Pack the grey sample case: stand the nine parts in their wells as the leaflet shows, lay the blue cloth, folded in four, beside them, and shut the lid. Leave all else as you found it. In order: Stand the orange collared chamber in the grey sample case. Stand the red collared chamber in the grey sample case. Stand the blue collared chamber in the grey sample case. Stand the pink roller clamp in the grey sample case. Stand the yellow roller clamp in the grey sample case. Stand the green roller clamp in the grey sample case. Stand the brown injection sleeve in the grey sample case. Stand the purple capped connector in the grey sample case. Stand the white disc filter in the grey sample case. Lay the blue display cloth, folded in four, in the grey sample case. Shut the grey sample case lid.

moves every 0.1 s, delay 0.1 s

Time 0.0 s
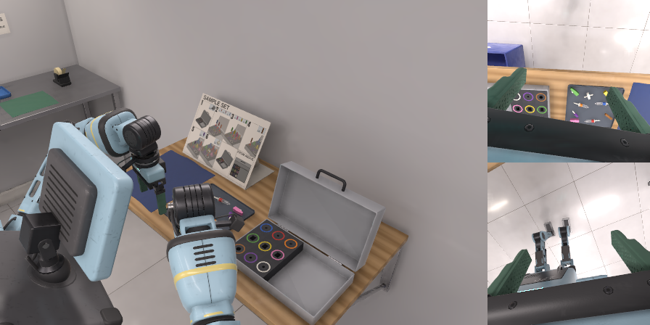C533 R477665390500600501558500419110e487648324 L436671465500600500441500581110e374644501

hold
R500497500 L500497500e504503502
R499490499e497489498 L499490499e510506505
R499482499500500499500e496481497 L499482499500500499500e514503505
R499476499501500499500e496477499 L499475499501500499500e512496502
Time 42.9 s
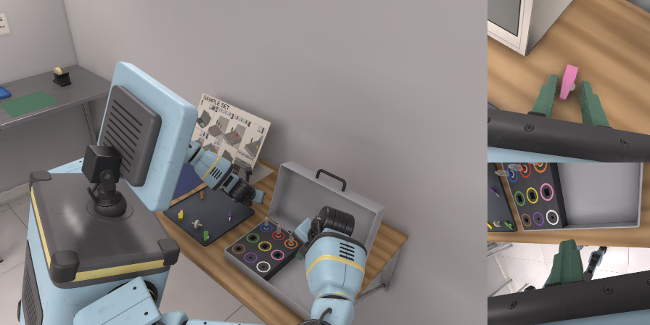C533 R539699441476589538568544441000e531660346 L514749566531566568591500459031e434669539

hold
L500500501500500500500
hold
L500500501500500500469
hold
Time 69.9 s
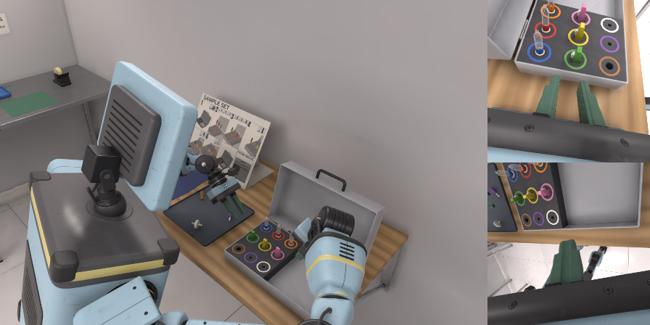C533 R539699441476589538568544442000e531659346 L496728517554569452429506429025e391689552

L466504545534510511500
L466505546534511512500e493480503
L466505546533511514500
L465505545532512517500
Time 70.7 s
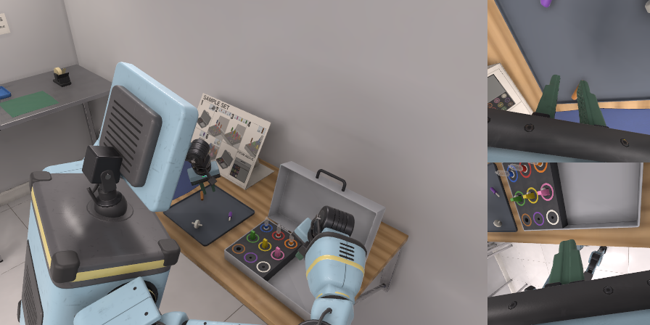C533 R539699440476589538568543442000e531660346 L465732556509596527404516476025e384676555

L479517525516507517500
L490520513509504509500
L497516505504502504500e504501500
L499507500e503499500
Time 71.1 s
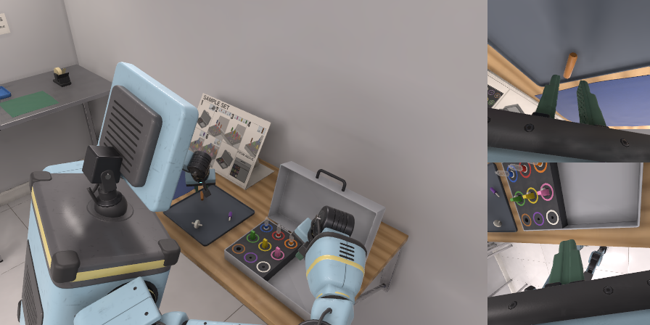C533 R539699440476589538568543441000e531660346 L458739565495589546401501487025e386678554

hold
hold
L501506500
L502512500
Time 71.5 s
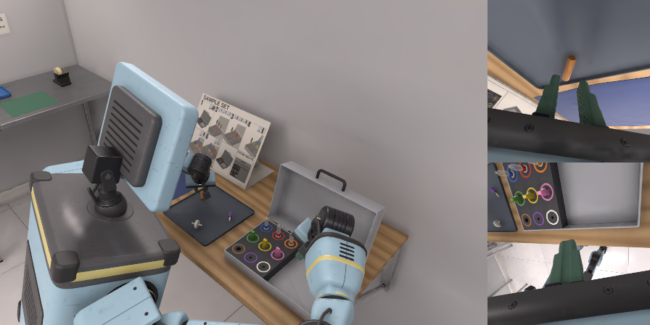C533 R539699440476589538568544441000e531660346 L458740565494588547401500487025e387677554

L501514500499500500500
L500512500
L500511500
L500510500
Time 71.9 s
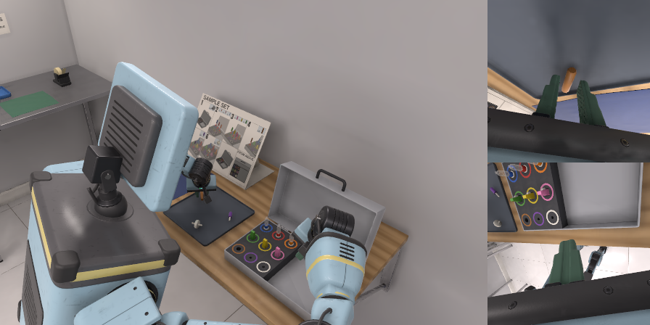C533 R539699441476589538568543441000e531660346 L458746565494589546401500487025e388679554

L500506500
hold
hold
L500500500500500499475
hold
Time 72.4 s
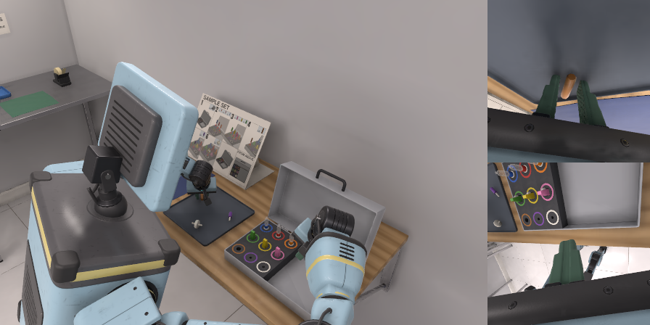C533 R539699441476589538568543442000e531660346 L458748565494589546401500487025e388680554

hold
hold
hold
hold
L501491500
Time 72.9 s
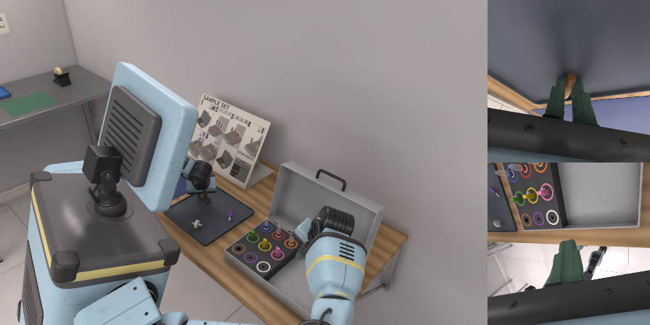C533 R539699440476589538568544441000e531660346 L458748565494589546401500487011e388680554

L502482497498500499500
L508476483492498494500
L516474469485496489500
L522477456478494485500
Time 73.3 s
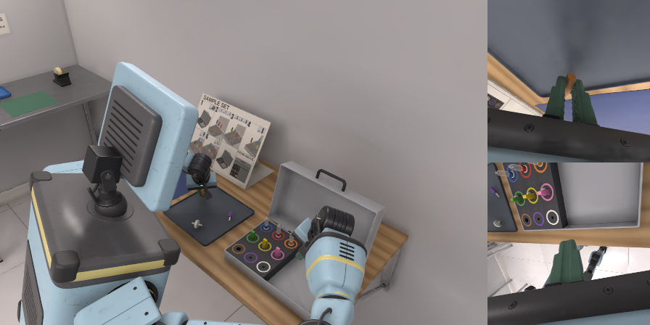C533 R539699441476589538568544442000e531660346 L461740560500592538401506485011e386678554

L526482448473493484500
L528485444471493484500e500498500
L530486442470493485500
L530486441469493486500
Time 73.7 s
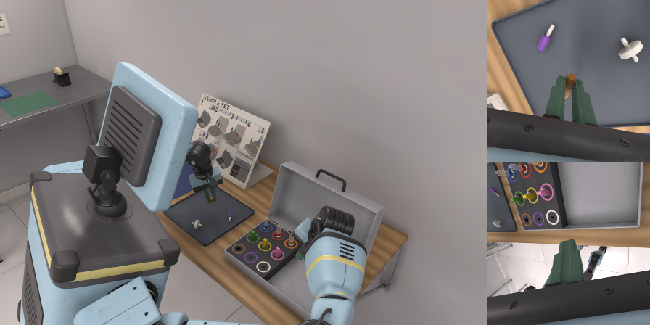C533 R539699440476589538568544441000e531660346 L471733541518598506406519472011e386677555

L529487440468494487500
L528487441468494488500
L528488441467494490500e509515498
L528490441466496491500e512519496
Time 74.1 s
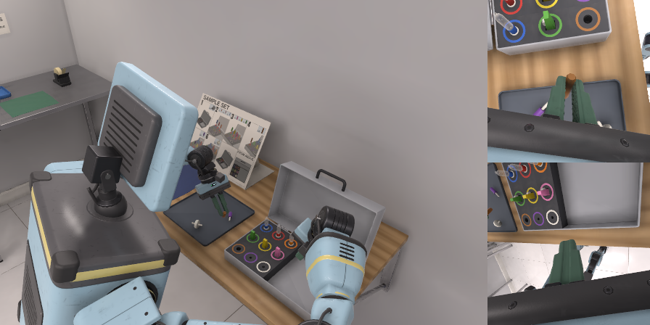C533 R539699441476589538568543441000e531660346 L485726512540583460414518452011e388681554

L526492445467497492500
L521499456472497494500
L515509467478498496500
L509514482487499497500
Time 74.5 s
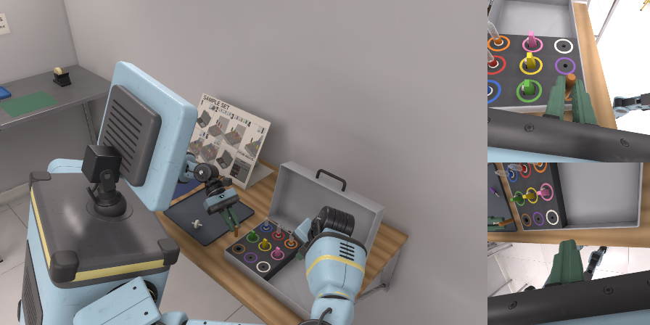C533 R539699440476589538568544441000e531659346 L495723492548556433417504444011e394691552

L503515493
L500509499
hold
hold
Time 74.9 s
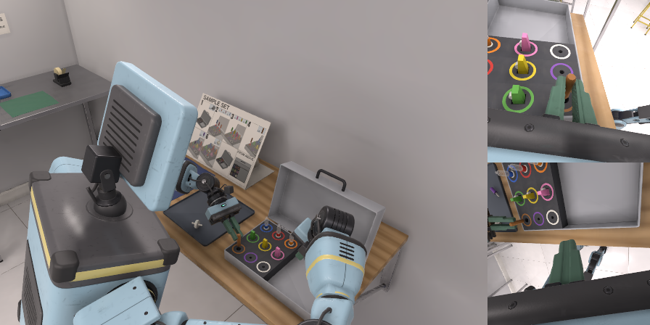C533 R539699441476589538568543442000e531659346 L497728487551547428418500443011e395698550

L500501500
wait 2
L500501500499500500500
L500503499499500499500
L500505498499500499500
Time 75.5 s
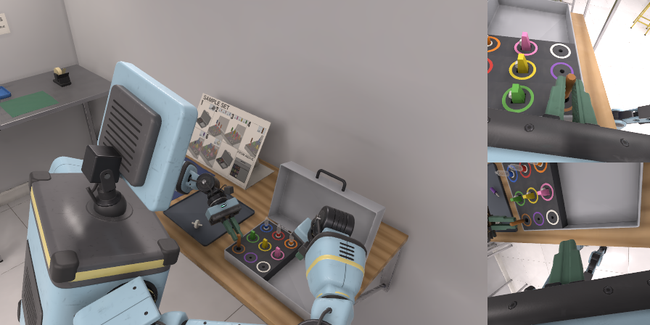C533 R539699440476589538568544441000e531659346 L497729487551547427418500443011e395698549

L499505499499500499500
L500505500
L500505500
L500506499
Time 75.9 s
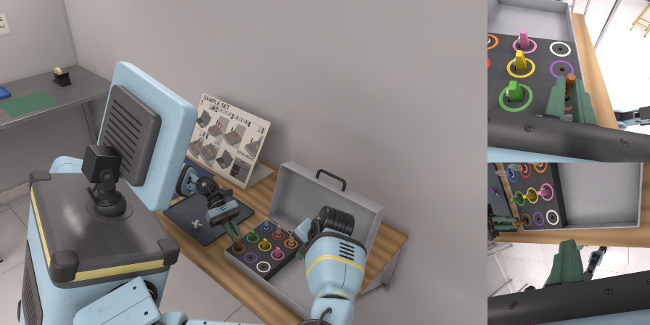C533 R539699440476589538568544441000e531659346 L497731487551545427418500443011e395700549

L500506500
L500506500
L500507500
L500506500
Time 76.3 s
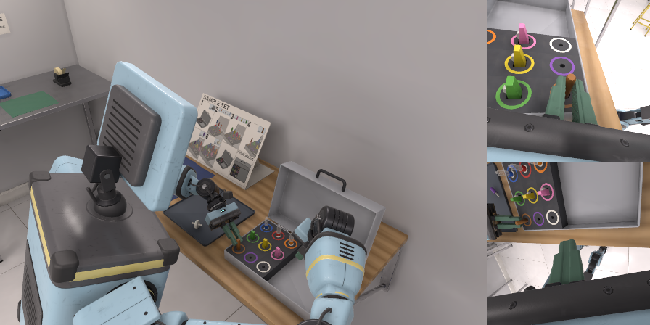C533 R539699441476589538568543441000e531659346 L497734487551545427418500443011e395701548

L500505500
L500504500
hold
hold
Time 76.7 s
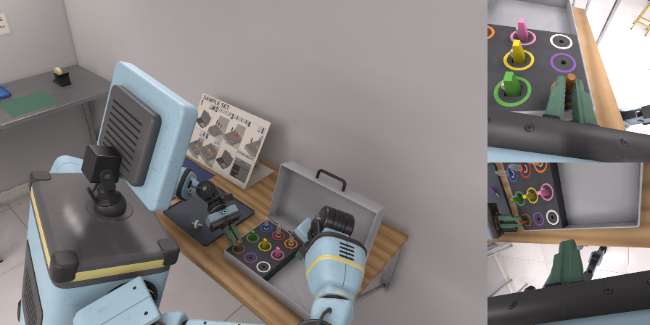C533 R539699441476589538568543441000e531659346 L497736487551545427418500443011e395702548

hold
L500500500500500500515
hold
hold
hold
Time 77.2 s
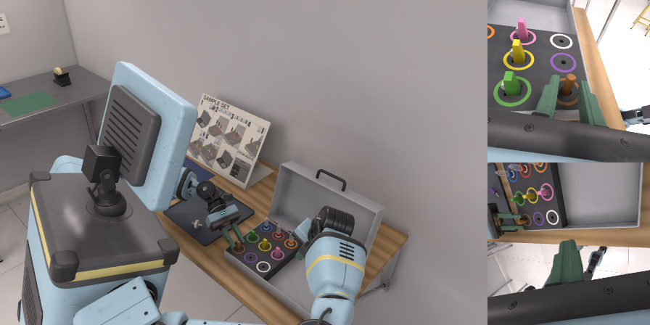C533 R539699440476589538568544441000e531659346 L497736487551545427418500443026e395702548

L498496503
L494489508
L491482516501502500500
L490478524502505501500
L491482537505511502500
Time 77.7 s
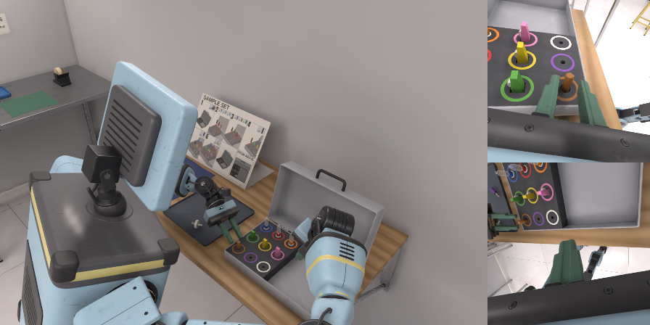C533 R539699440476589538568544442000e531659346 L495733489551546427418500443026e392700549

L492493551509520502500
L494502557509525503500e530489500
L496507554508525503500
L497510549507523503500
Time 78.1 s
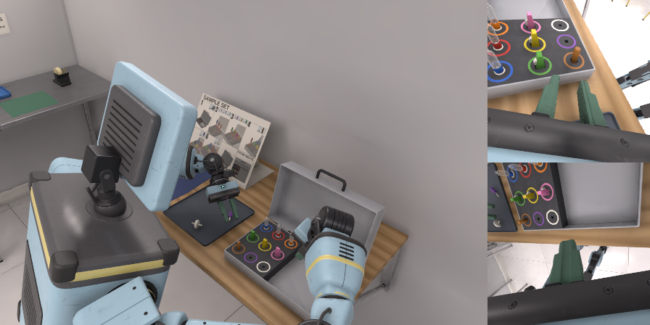C533 R539699440476589538568543441000e531660346 L490727511529555422406503467026e397694550

L497512541505520502500
L497515534504517502500
L497517531504516502500
L498519523503512502500
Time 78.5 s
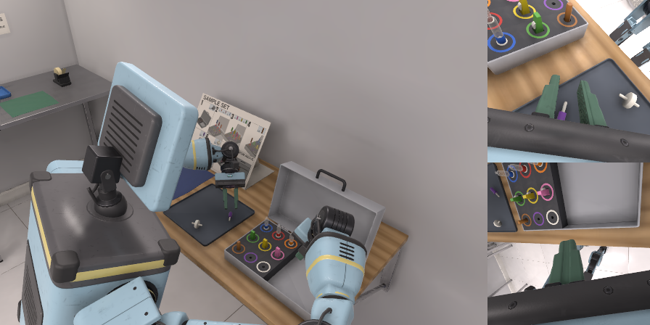C533 R539699440476589538568543441000e531660346 L489731528506561421400502494026e415692546

L499522511501507501500
L499518504
L499508501501501501500
L500502500
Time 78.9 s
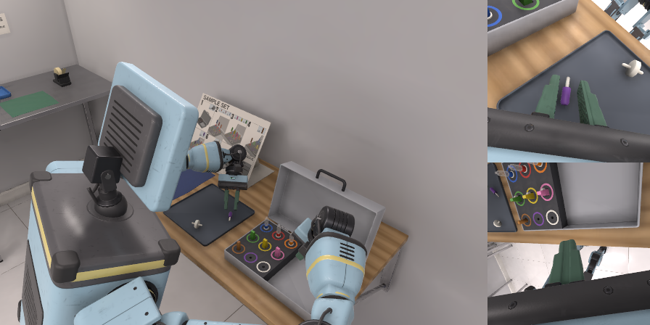C533 R539699440476589538568543441000e531660346 L488740536493563423400500509026e425693541

hold
hold
hold
L500508502500499499500
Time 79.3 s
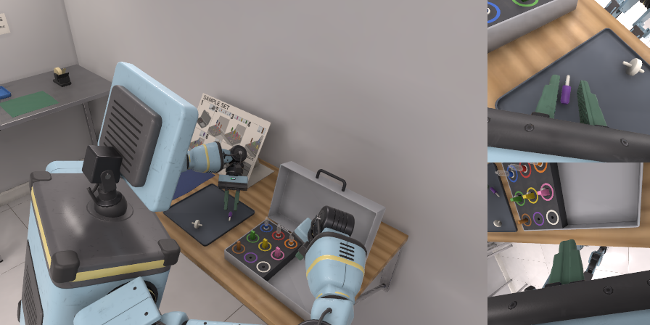C533 R539699440476589538568543442000e531660346 L488741536493564423400499509026e426693541

L499514503501498499500
L499516501
L500514501500499500500
L500509500
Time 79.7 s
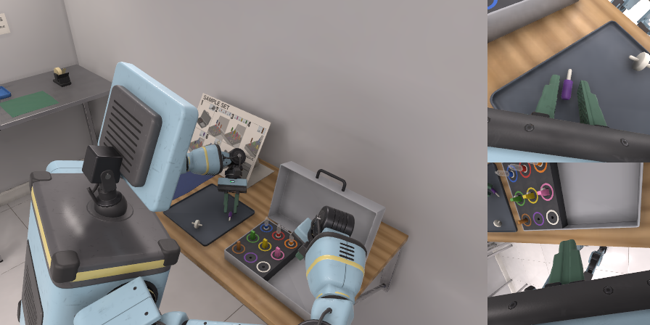C533 R539699441476589538568543441000e531660346 L488746537495564424400500507026e426695540

hold
hold
L500501500500500500474
hold
hold
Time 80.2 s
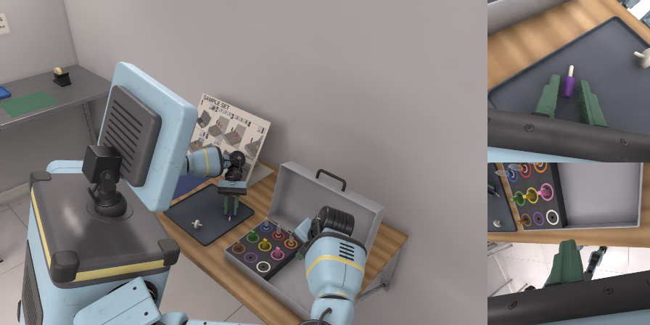C533 R539699440476589538568543442000e531660346 L488748537495564423400500507026e427696539

hold
hold
hold
hold
hold
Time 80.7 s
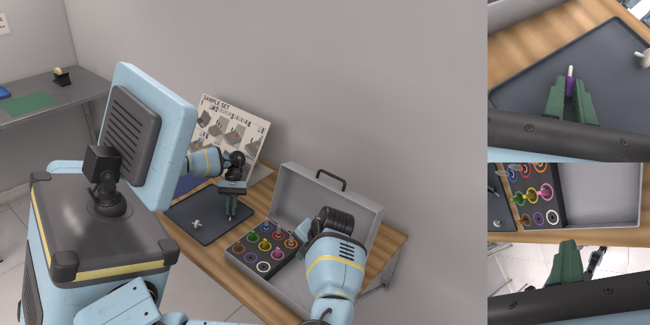C533 R539699440476589538568544441000e531660346 L488748537495564423400500507012e427696539

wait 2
L500491499501500499500
L501480498501501497500
L503471491502506489500
L506469482503510480500
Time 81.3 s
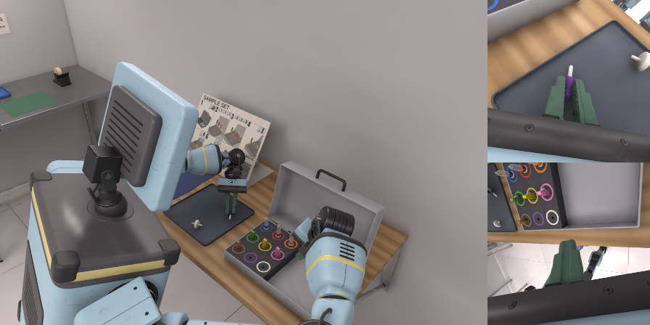C533 R539699441476589538568544442000e531660346 L488744537496565424400502507012e424694542

L508470475504513474500
L509473471506516470500
L510478469508518469500e480496508
L510482468509518469500e485497506
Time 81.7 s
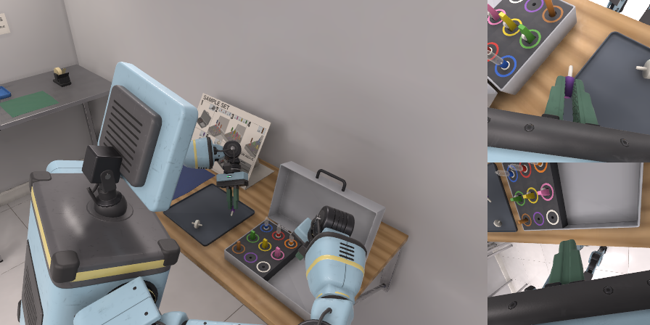C533 R539699441476589538568544442000e531660346 L492731526507571430411537528012e412692547

L510484468510519470500
L510487468512519471500
L511489467513520471500
L510491468514520472500
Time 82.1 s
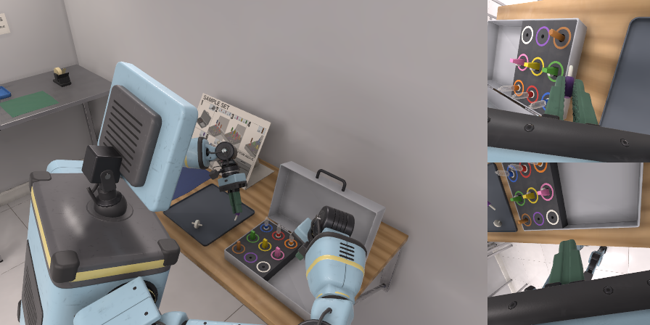C533 R539699440476589538568544442000e531660346 L496723512522575438448563558012e407692549

L510493468516520474500
L510494468517520474500
L510496468518520475500
L510499469520520477500e510499497
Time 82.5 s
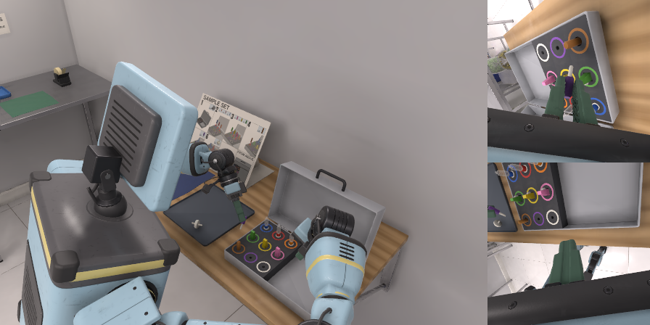C533 R539699440476589538568544441000e531660346 L501720498536578449496557582012e408693548

L510503470521520478500e513499496
L509506471521520479500
L507512475520517482500
L506516480517514486500
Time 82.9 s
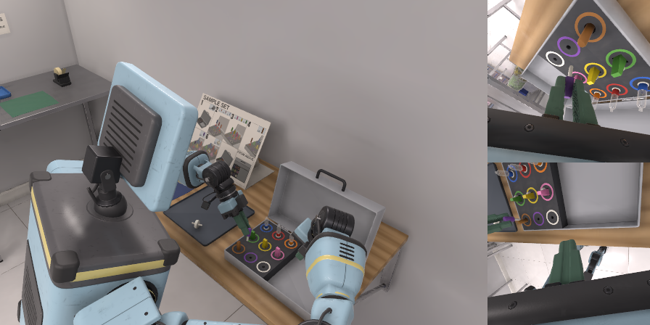C533 R539699440476589538568544441000e531660346 L504721485547578459533527590012e414693546

L504520488510509492500
L501519495504503497500
L500512499
L499504500500500500500
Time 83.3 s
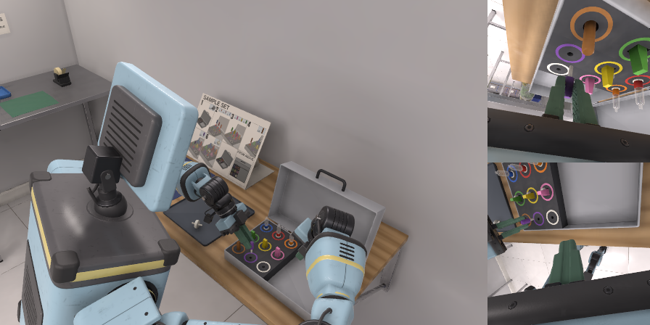C533 R539699440476589538568543441000e531660346 L507729478555577467551500586012e417697544

hold
hold
hold
L500502499
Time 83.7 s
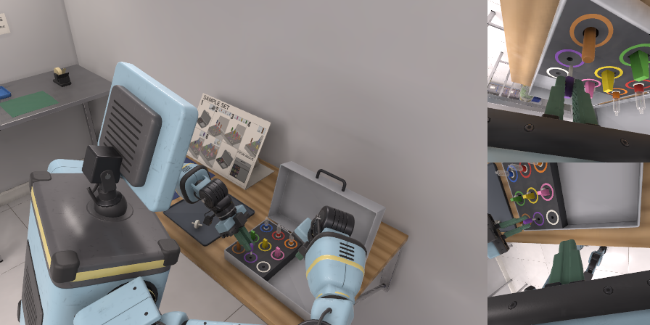C533 R539699440476589538568543442000e531660346 L506730478555577467551500586012e416697544

L500504498
L500504497
L499504498
L499505499500500499500
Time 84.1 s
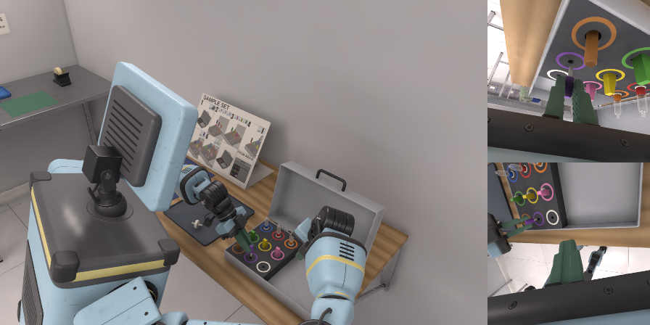C533 R539699440476589538568544441000e531660346 L506731477555577467551500586012e417698544

L500506499
L500506500
L500506500
L500506500
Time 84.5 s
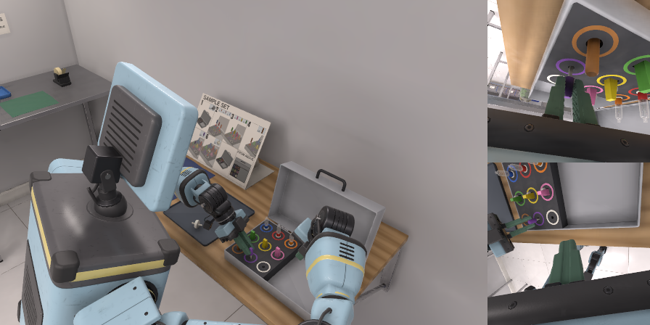C533 R539699440476589538568544441000e531660346 L506734477556576467551500586012e416700543

L500507500
L500506500
L500505500
L500505500
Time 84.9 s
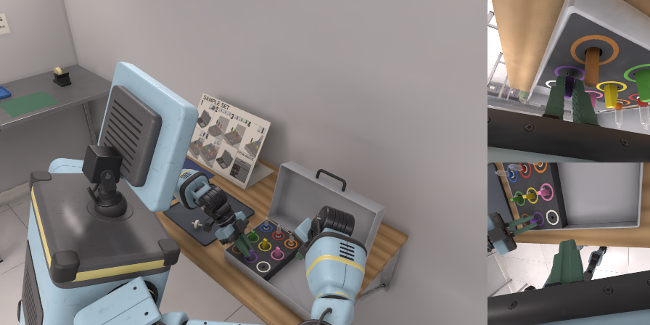C533 R539699440476589538568544441000e531660346 L506737477555576467551500586012e415701543

L500504500
hold
L500500500
hold
L500500500500500500535
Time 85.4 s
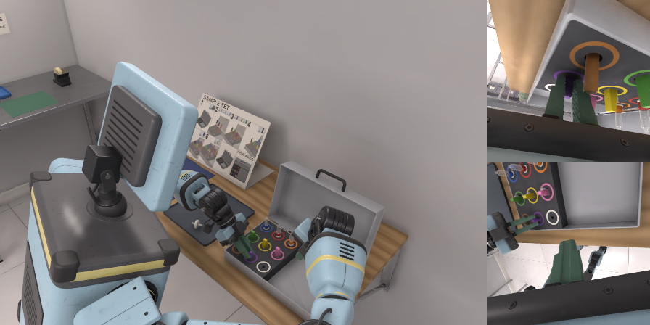C533 R539699440476589538568544441000e531660346 L506738477555576467551500586012e415702543

hold
hold
hold
hold
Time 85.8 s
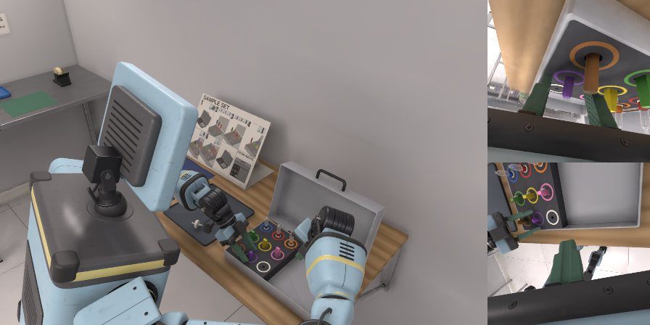C533 R539699441476589538568543441000e531660346 L506738477555576467551500586047e415702543

hold
L500499500
L497492502
L493484504
L491479509498495505500
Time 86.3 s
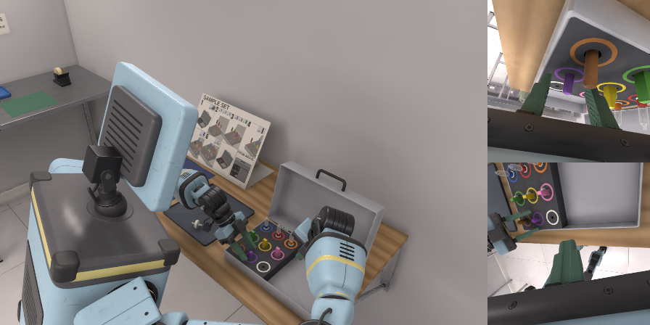C533 R539699440476589538568544441000e531660346 L506736477555576467551500586047e415701543

L491477514496489510500
L492482518493483516500
L492490522491476521500
L492495523492472523500
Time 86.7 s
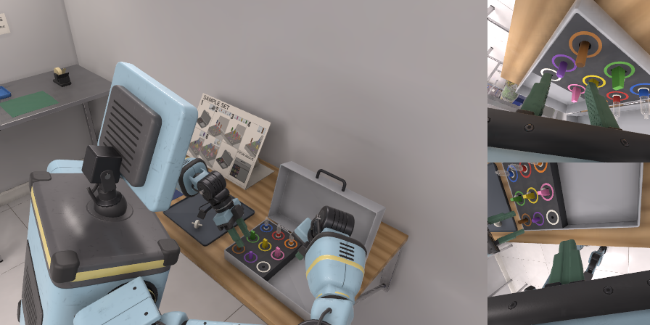C533 R539699440476589538568544442000e531660346 L502728483549582470536512592047e414695546

L491497522493470523500
L490499521494469522500
L490500520496469521500
L489501520498468520500
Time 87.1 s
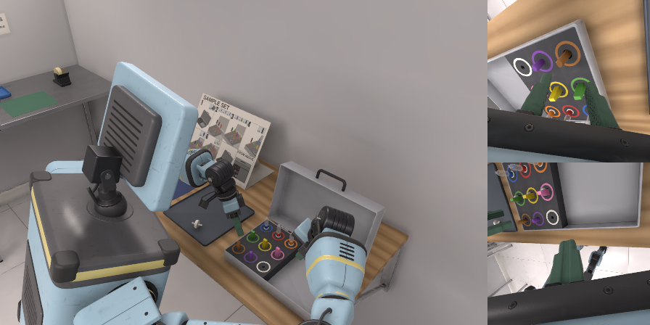C533 R539699440476589538568543441000e531660346 L498726493530593477485528595047e417691546

L488501520500467520500
L486502519502467519500
L486502518504467518500e507490499
L486502517506466517500
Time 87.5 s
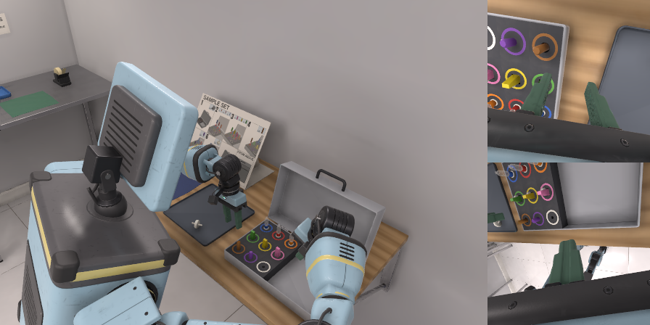C533 R539699441476589538568543441000e531660346 L491727502507599487430514570047e420688545

L485502516507466517500e507489498
L484503516509466516500e506482500
L483503516511467515500e505475501
L482504514513467514500e505473500
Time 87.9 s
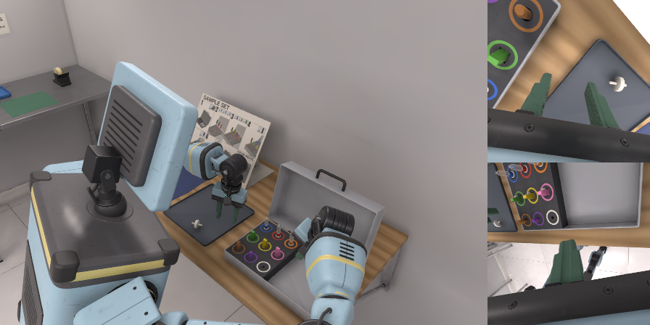C533 R539699441476589538568543441000e531660346 L484728510486599497404487525047e423682545

L482502514515467513500e506472498
L482503513516468512500e507474497
L481504513518468511500e508475495
L480504512520469510500e508476494
